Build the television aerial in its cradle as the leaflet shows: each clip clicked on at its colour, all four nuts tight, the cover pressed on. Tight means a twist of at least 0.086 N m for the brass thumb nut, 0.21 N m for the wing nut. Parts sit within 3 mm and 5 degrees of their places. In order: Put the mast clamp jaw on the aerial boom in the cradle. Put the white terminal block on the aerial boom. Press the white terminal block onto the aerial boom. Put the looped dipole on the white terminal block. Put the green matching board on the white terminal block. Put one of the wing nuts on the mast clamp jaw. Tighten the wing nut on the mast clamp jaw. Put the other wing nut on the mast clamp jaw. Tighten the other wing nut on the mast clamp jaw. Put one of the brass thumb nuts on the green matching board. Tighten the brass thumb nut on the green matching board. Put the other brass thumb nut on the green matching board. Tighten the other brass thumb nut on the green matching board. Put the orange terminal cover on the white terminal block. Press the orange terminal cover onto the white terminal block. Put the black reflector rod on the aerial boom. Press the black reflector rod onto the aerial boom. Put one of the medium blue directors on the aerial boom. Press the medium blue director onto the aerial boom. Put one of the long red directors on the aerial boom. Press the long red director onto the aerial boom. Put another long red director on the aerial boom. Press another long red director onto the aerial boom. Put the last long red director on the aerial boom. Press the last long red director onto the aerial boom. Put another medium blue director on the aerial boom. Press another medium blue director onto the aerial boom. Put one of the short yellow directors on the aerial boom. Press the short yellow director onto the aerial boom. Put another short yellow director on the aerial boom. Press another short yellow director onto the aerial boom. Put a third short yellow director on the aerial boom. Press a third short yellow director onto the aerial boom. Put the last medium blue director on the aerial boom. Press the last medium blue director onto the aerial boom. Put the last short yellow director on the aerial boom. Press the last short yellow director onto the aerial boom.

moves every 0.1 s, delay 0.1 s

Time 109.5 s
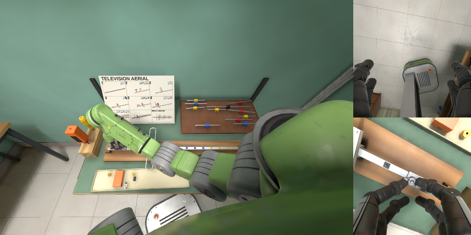C556 R430672325500600500404500471011t518487647i518514647m482513646r482487647e497625289 L383658170500600500484500599126t518574647i518426647m482426647r482574647e443619213 E475555

R502499499500511501500
R496498499500468500500
R493495497500445500500i500498499
R493492495500441500500i500500499
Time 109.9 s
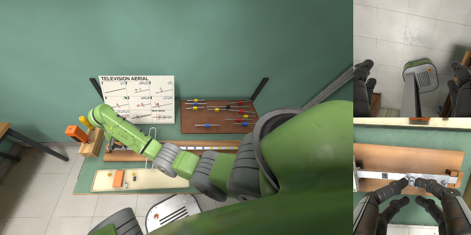C556 R430672325500600500405500469009t519488646i518512646m482513646r482487647e496624289 L383658170500600500484500599126t518574647i518426647m482426647r482574647e443619213 E475555

R494492494500440500500t499500500i500501500
R496493493500441500500t499499501
R498496492500441500500
R499498491500441500500
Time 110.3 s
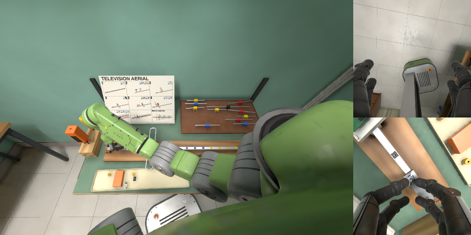C556 R428669322500600500463500407009t518488647i518513646m482513646r482487647e495621288 L383658170500600500484500599126t518574647i518426647m482426647r482574647e443619213 E475555

R501499490500441500500
R503499490500441500500
R505500492500442500500
R506499493500442500500
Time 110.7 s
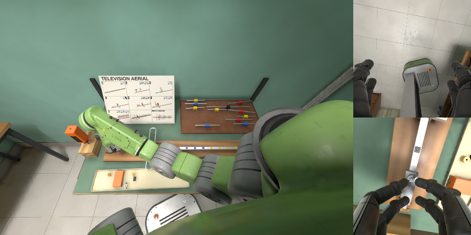C556 R428669319501600500546500411010t518487647i518513646m482513646r482487647e496619286 L383658170500600500484500599126t518574647i518426647m482426647r482574647e443619213 E475555

R508499494500441500500
R509499495500444500500
R506500497500465500500e506495497
R503499498500487500500e502496498
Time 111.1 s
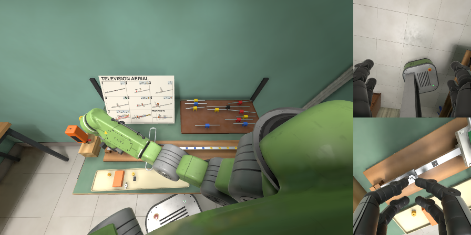C556 R430669317500600500596500472010t518487647i518513646m482513646r482487647e499618284 L383658170500600500484500599126t518574647i518426647m482426647r482574647e443619213 E475555

hold
R501500500
R501500500500497501500
R505501500500476501500
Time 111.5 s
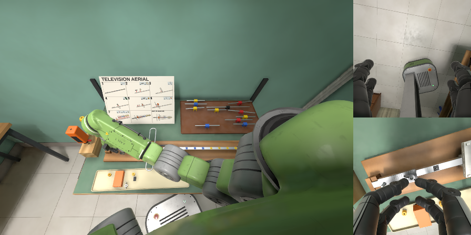C556 R430670316501600500597499477010t518487647i518513646m482513646r482487647e500619284 L383659170500600500484500599126t518574647i518426647m482426647r482574647e443619213 E475555

R508503499500458500500
R507506499500468500500
R503508500500491500500
R498506500500522500500
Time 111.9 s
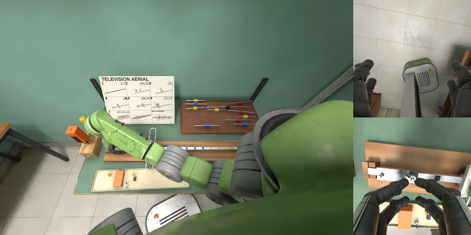C556 R432672316500600500598500518010t518487647i518513646m482513646r482487647e501619283 L383659170500600500484500599126t518574647i518426647m482426647r482574647e443619213 E475555

R494502500500546500500
R492500501500557500500
R493500503500559500500
R494500505500559500500t501500499
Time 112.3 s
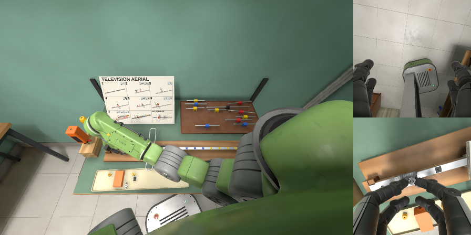C556 R430673317501600500589499455011t518487647i518514646m482513646r482487647e498620285 L383659170500600500484500599126t518574647i518426647m482426647r482574647e443619213 E475555

R495499506500559501500
R497499507500559501500
R499499508500559500500i500499500
R501499509500559500500
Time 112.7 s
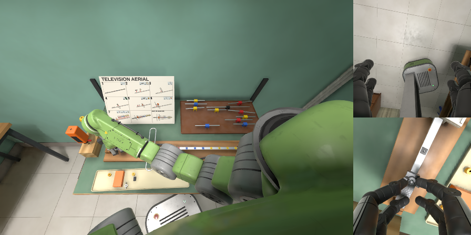C556 R427673320500600500524500403012t519486646i518514646m482513646r482487647e495621287 L383659170500600500484500599126t518574647i518426647m482426647r482574647e443619213 E475555

R503499509500559500500
R505499508500559500500i500499500
R507499506500560500500t500502500i500498500
R508499505500560500500
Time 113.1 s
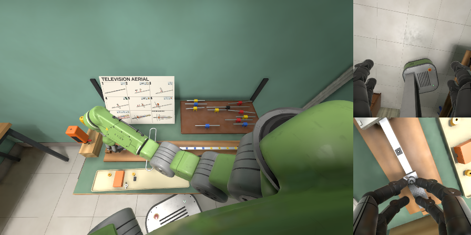C556 R428673323501600499442500419012t519486646i518514647m482513646r482487647e496623289 L383659170500600500484500599126t518574647i518426647m482426647r482574647e443619213 E475555

R509499504500559500500
R510500503500559500500
R509500501500551500500
R503499499500511500500
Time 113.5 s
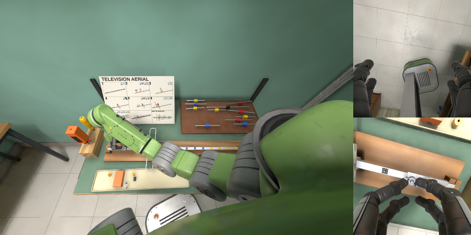C556 R431673325500600499400500490011t518487647i518514647m482513646r482487647e498626289 L383659170500600500484500599126t518574647i518426647m482426647r482574647e443619213 E475555

R496498498500468500500
R493495497500445500500i500498499
R493492496501441500500i500499500
R494492494501441500500i500501500
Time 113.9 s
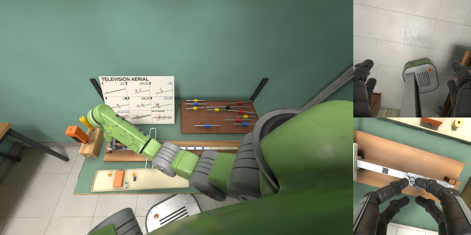C556 R430672325500600499409500458009t518488647i518512647m482513646r482487647e496624289 L383659170500600500484500599126t518574647i518426647m482426647r482574647e443619213 E475555

R495493492500441500500t500499500
R497495491500441500500
R499498491500440500500
R502500491500440500500
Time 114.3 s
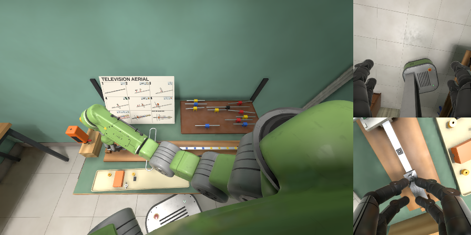C556 R427670321501600500483500401010t518487647i518513647m482513646r482487647e495621287 L383659170500600500484500599126t518574647i518426647m482426647r482574647e443619213 E475555

R503499491500441500500
R505499491500441500500
R506499492500441500500
R508500494500441500500
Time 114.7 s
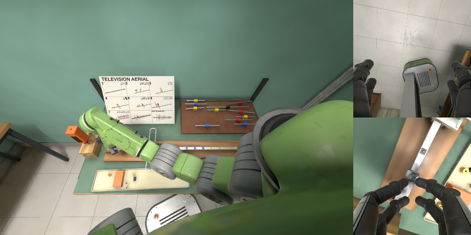C556 R428670318500600500564500423010t518487647i518513647m482513646r482487647e497620285 L383659170500600500484500599126t518574647i518426647m482426647r482574647e443619213 E475555

R509500495500441500500
R510501497500441500500
R510503498500445500500
R507507500500465500500
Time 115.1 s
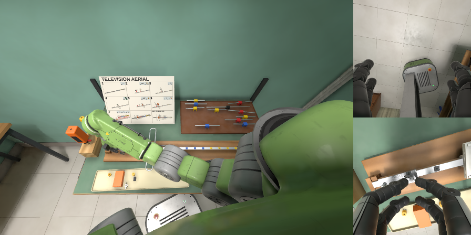C556 R431670316500600500600500499010t518487647i518513647m482513646r482487647e501619283 L383659170500600500484500599126t518574647i518426647m482426647r482574647e443619213 E475555

R502509500500491500500
R497506500500522500500
R494502500500546500500
R493499501500557501500
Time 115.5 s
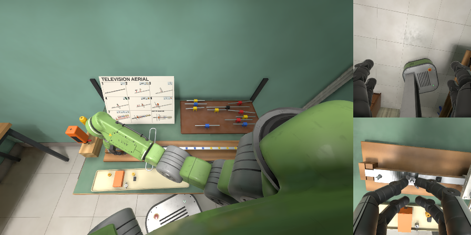C556 R432673316500600500600500506011t518487647i518513647m482513646r482487647e501620284 L383659170500600500484500599126t518574647i518426647m482426647r482574647e443619213 E475555

R493499503500560501500
R494499505500559500500t500501500
R495499506500559500500i500499500
R497499507500559500500
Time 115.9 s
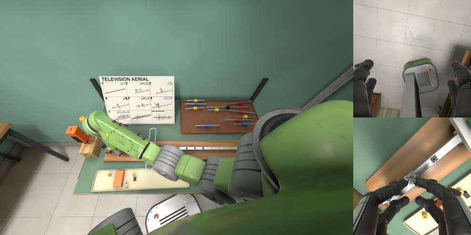C556 R428673318501600500563500422012t518486647i518514647m482513646r482487647e497621286 L383659170500600500484500599126t518574647i518426647m482426647r482574647e443619213 E475555

R499499508500560500500i500498499e496498505 Le500501500
R501499508500560500500e497499505
R503499508500559501500e499502504
R505499508500559501500t501502499
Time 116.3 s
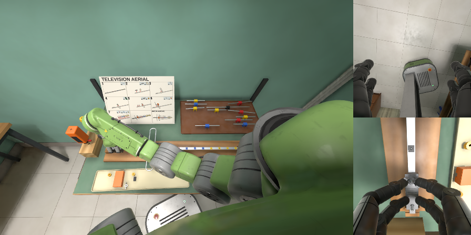C556 R427673321501600500492500400011t518486647i518513647m482513646r482487647e495621287 L383659170500600500484500599126t518574647i518426647m482426647r482574647e443620213 E475555

R506499507500559500500
R507499506500559500500
R509499504500559500500
R510499502500559500500
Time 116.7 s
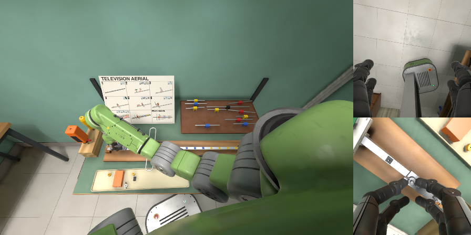C556 R429673325500600500413500451011t519486647i518513647m482513646r482487647e497624289 L383658170500600500484500599126t518574647i518426647m482426647r482574647e443619212 E475555

R509499500500551500500t500502499
R503499499500511500500
R496498499500468500500i500498500
R492495498500446500500t500502500
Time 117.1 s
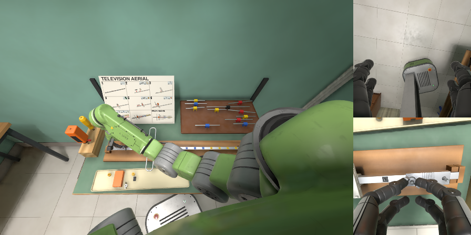C556 R431673325500600500401500488010t519487646i518513646m482513646r482487647e497624289 L383658170500600500484500599126t518574647i518426647m482426647r482574647e443619212 E475555

R493492495500441500500i500499500
R494492494500440500500t500499500i500501500
R496494493500441500500
R498496492500441500500
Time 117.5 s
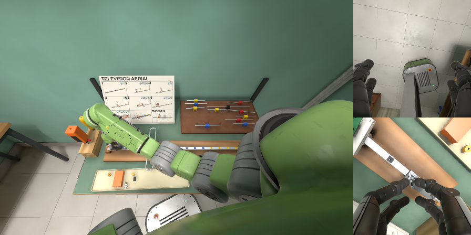C556 R428670323501600499443500418008t519488646i518512646m482513646r482487647e495620288 L383658170500600500484500599126t518574647i518426647m482426647r482574647e443619213 E475555

R500498490500441500500
R501499490500441500500t500500501
R502499491500441500500
R505499492500441500500
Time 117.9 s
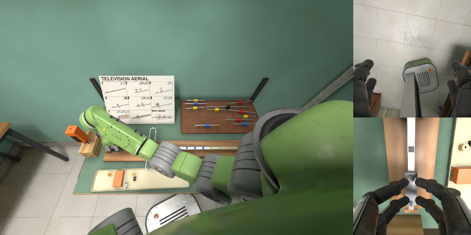C556 R427669320501600500526500403010t519487647i518513646m482513646r482487647e496619286 L383658170500600500484500599126t518574647i518426647m482426647r482574647e443619213 E475555

R507499492500441500500
R508500493500441500500
R508500495500445500500
R506499497500465500500
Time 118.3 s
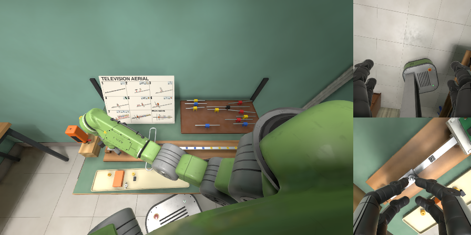C556 R430669317501600500590500457010t519487647i518513646m482513646r482487647e499617284 L383658170500600500484500599126t518574647i518426647m482426647r482574647e443619213 E475555

R503499499500487500500
hold
hold
R505501499500476500500
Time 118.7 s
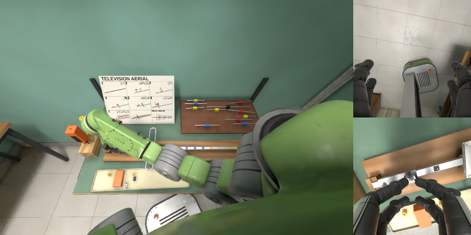C556 R430669316501600500597499477010t519487647i518513646m482513646r482487647e499617284 L383658170500600500484500599126t518574647i518426647m482426647r482574647e443619213 E475555

R509503499500456500500e508495497 Le500501500
R508507499500466501500e507497498 Le500502500
R503508500500491501500
R498507500500522500500
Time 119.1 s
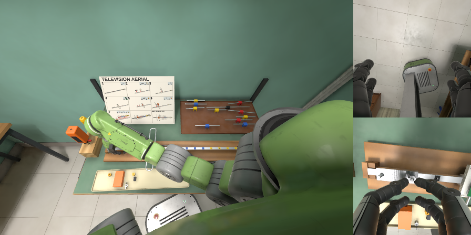C556 R432673316500600500598500518010t519487647i518513646m482513646r482487647e502618283 L383659170500600500484500599126t518574647i518426647m482426647r482574647e443621213 E475555

R493501500500545500500
R492500501500556500500
R493500503500559500500t500500499
R494499505500559500500
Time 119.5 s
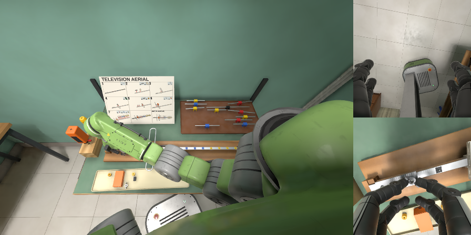C556 R430674317501600500594500466011t519487647i518514647m482513646r482487647e499619284 L383659170500600500484500599126t518574647i518426647m482426647r482574647e443621213 E475555

R496499506500559501500i500499500
R497499507500558501500
R499499508500559500500
R501499509500559500500i500499500
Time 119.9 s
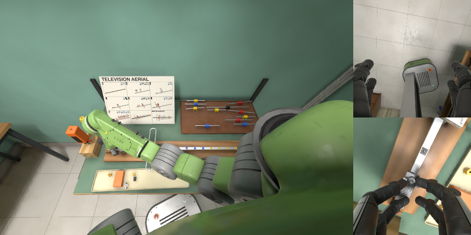C556 R427674320500600500526500403012t518486647i518514647m482513646r482487647e496620287 L383659170500600500484500599126t518574647i518426647m482426647r482574647e443621213 E475555

R502499509500559500500t500502500i500498500
R504499508500558500500
R506499506500555500500
R505500504501535500500t501503499i500497499
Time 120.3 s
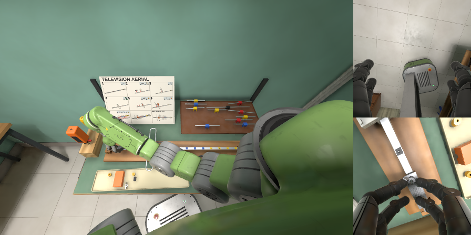C556 R428673323501600499445500417013t517485647i518514647m482513646r482487647e496622289 L383659170500600500484500599126t518574647i518426647m482426647r482574647e443621213 E475555

R503500501501514500500t502504499
Ri500496498
hold
R502500500500503500500t503504498i500495498
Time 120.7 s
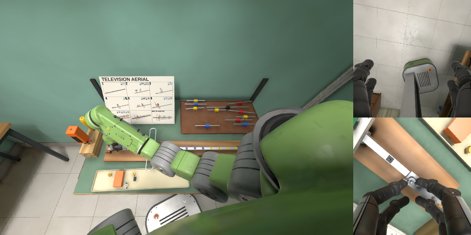C556 R428673324501600500428500430013t517485647i518515647m482513646r482487647e496623288 L383659170500600500484500599126t518574647i518426647m482426647r482574647e443621213 E475555

R504500501500520501500t503505498
R506500502500534501500
R505500501500527500500t503505498i500494498
R503500500500512500500
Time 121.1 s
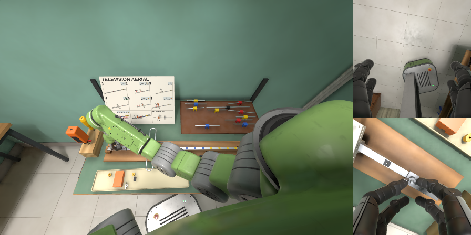C556 R430674325500600500411500455014t517486647i518515647m482513646r482487647e497624289 L383659170500600500484500599126t518574647i518426647m482426647r482574647e443621212 E475555

Rt503505498i500493498
Ri500492497
R500500499500498500500t503502498i500495497m500503500r500497500
R498500498500482500500i500496497m500504500r500496500
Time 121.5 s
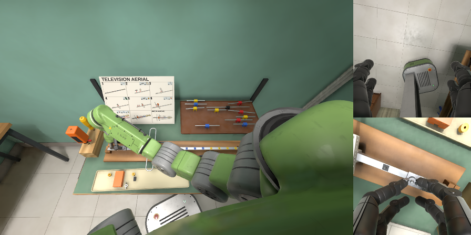C556 R430674325500600500409500458013t518486647i518515647m482513646r482487647e496624289 L383659170500600500484500599126t518574647i518426647m482426647r482574647e443621212 E475555

R497499496500466500500t503501498r500497500
R496499494500457500500
R497498494500458500500i500498499
R499498496500473500500t501500500i500502501
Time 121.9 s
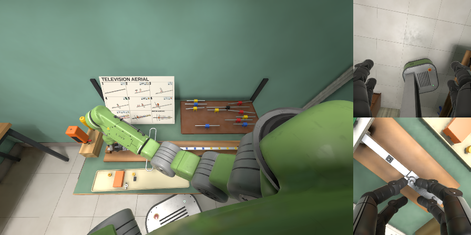C556 R428674323501600500441500420010t521486645i518512645m482516646r482484647e495622288 L383659170500600500484500599126t518574647i518426647m482426647r482574647e443621212 E475555

R501497499t501499501i500504502
R501495500t498498501
R501492500t497498501
R501489500
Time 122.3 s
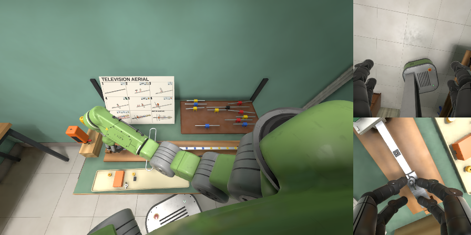C556 R427672323501600500454500411015t520485646i518515646m482517646r482484647e495621288 L383659170500600500484500599126t518574647i518426647m482426647r482574647e443621213 E475555

R502489499
hold
R501497499
hold
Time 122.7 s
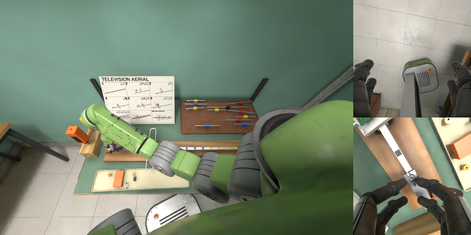C556 R428669323501600500454500411016t518484646i518516646m482517646r482484647e495620288 L383659170500600500484500599126t518574647i518426647m482426647r482574647e443621213 E475555

R501499500
R502499499500499500500t500501500i500499500m500498500r500502500
R503495495500494500500t500503499i500495498m500495498r500506498
R504491488500487501500t500501500i500499500m500498500r500501500
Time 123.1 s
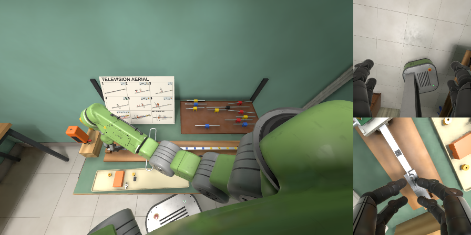C556 R428669322501600500455500411015t518485646i518515646m482516646r482485647e495620288 L383659170500600500484500599126t518574647i518426647m482426647r482574647e443621212 E475555

R506494479499478501500t500503499i500495498m500495498r500506498
R508500472499469500500t500500501i500501501m500501501r500498501
R509504468499464500500t500502499i500496499m500496499r500504498
R510506466499461500500t500499501i500502501m500502501r500497501
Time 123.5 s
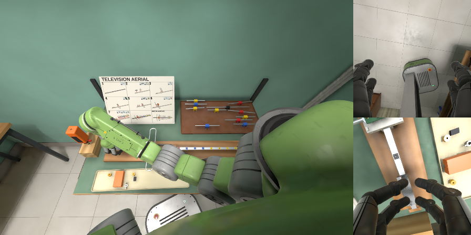C556 R430667315500600499483499401009t518487646i518512645m482512645r482489646e498621284 L383659170500600500484500599126t518574647i518426647m482426647r482574647e443621212 E475555

R510507465499461500500i500502501
R510507465499461500500
R509507465499461500500
R509507465499461501500
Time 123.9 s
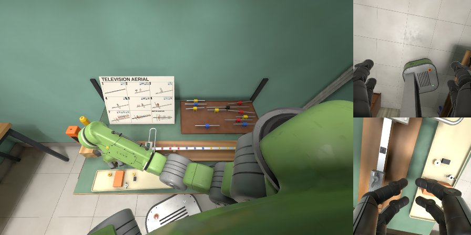C556 R434671299501600498546498411012t518486647i518514646m482514646r482486646e506624275 L383659170500600500484500599126t518574647i518426647m482426647r482574647e443621213 E475555

R510508466499461501500
R510508466499461501500
R510507465498461501500
R509507466498461501500
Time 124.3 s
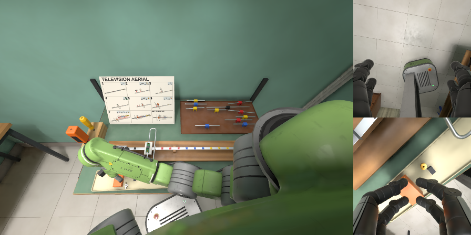C555 R437674284500600497587498450012t518486647i518514646m482514646r482486647e512626270 L383659170500600500484500599126t518574647i518426647m482426647r482574647e443621213 E475555

R509507468499463501500
R509508470499466501500
R507509477499474501500
R505509485499483501500
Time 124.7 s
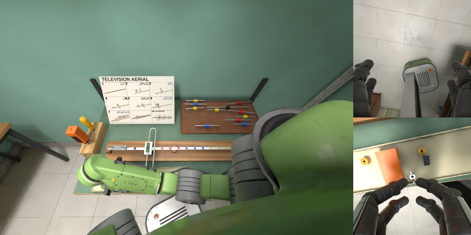C555 R441677271501600496600499500012t518486647i518514646m482514646r482486647e517627266 L383659170500600500484500599126t518574647i518426647m482426647r482574647e443621213 E475555

R503506493499492501500
hold
hold
hold
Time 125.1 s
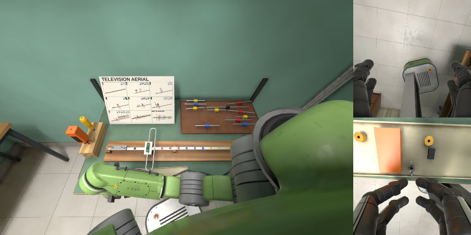C555 R442679268500600495599500511012t518486647i518514646m482514646r482486647e518628266 L383659170500600500484500599126t518574647i518426647m482426647r482574647e443621213 E475555

hold
hold
R500507501e498508500
R500514502e498510500
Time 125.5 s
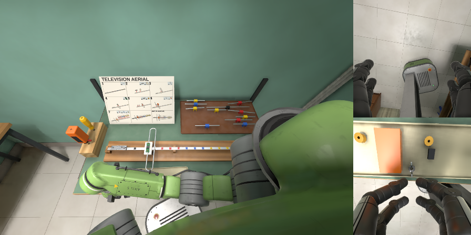C555 R441680269500600495599500511012t518486647i518514646m482514646r482486647e517628266 L383658170500600500484500599126t518574647i518426647m482426647r482574647e443620213 E475555

R501517501
R501514501500500500500
R501509500
R501503500
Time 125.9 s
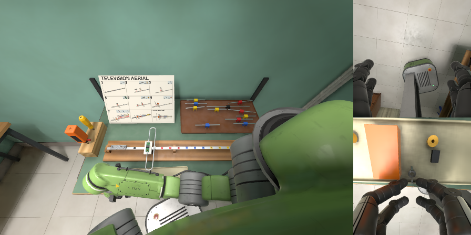C555 R441684269501600495599500511011t518487646i518514646m482514646r482486647e517630266 L383657170500600500484500599126t518574647i518426647m482426647r482574647e443619213 E475555

hold
hold
R502495500t500498501
R502487500
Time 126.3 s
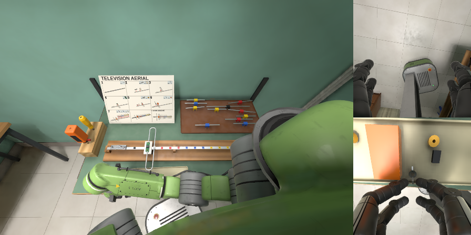C555 R442684269501600495599500511012t518486647i518514646m482514646r482486647e518629266 L383657170500600500484500599126t518574647i518426647m482426647r482574647e442619213 E475555

R501482500
R502484500
R502490500
R501496500
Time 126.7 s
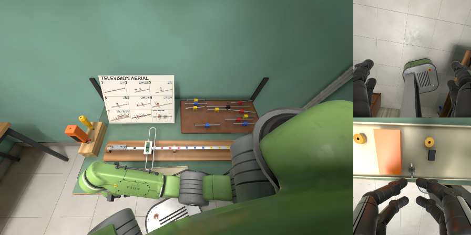C555 R442678269500600495599500511013t518485647i518514646m482514646r482486647e517627266 L383657170500600500484500599126t518574647i518426647m482426647r482574647e442619213 E475555

hold
hold
hold
R498495504t500498499i500503500m500503500r500497500
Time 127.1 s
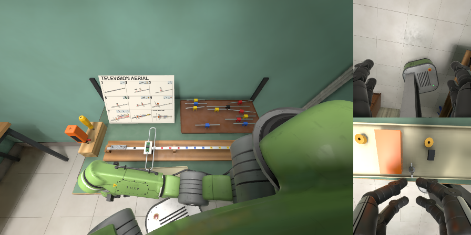C555 R442678269501600495599500511013t518485647i518514646m482514646r482486647e517627266 L383657170500600500484500599126t518574647i518426647m482426647r482574647e443619213 E475555

R495490509501501500500t500492499i500509500m500509500r500492500
R489491519502502500500t500487500i500514500m500514500r500486500
R484496528502503500500t500484500i500517500m500517500r500483500
R481500532503503500500i500512500
